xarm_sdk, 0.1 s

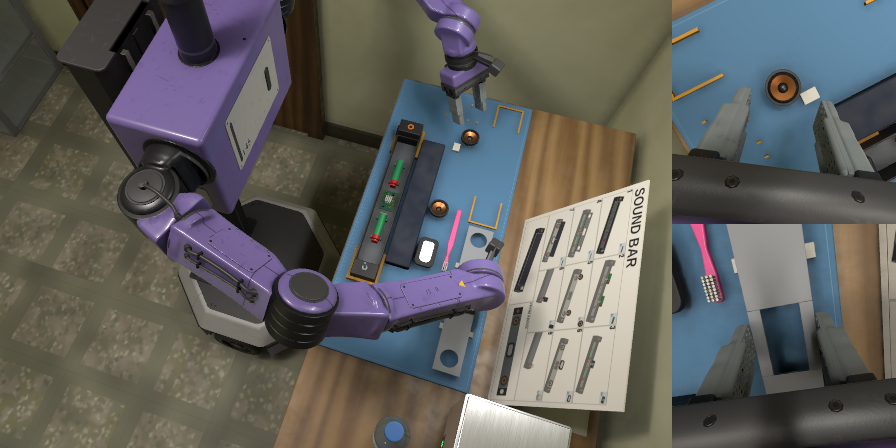R 597 -113 40, 0 27 -96, 100 -1 0, 54. L 502 290 102, 35 -26 -90, -60 -80 0, 56. Base. Camera 486 -544 1160, -16 40 -90, 95 31 -2
right.set_servo_cartesian([597.3, -112.8, 39.7, 179.9, -15.9, 89.7])
right.set_gripper_position(487)
left.set_servo_cartesian([502.5, 289.7, 101.6, 179.9, -25.9, -36.5])
left.set_gripper_position(506)
base.move(0.0, 0.0, 0.0)

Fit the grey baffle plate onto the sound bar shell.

right.set_servo_cartesian([572.6, -88.3, 67.1, 179.9, -15.9, 89.8])
right.set_gripper_position(397)
left.set_servo_cartesian([502.2, 289.8, 101.8, 179.9, -25.9, -36.5])
base.move(-0.1, 0.0, 0.0)
